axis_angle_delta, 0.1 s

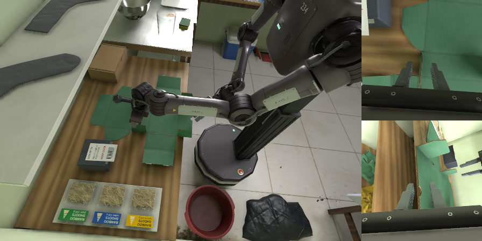R 371 79 19, 75 58 -33, 42 -3 91, 30. L 672 174 102, 25 -1 -97, -6 -100 0, 36. Base. Camera 527 607 824, -8 -53 -85, -100 -1 10

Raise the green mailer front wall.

right position: 0.0 0.0 0.0; rotation: 0.54 0.72 -0.44 0.1
left position: 0.0 0.0 0.0
base: 0.0 0.0 0.0
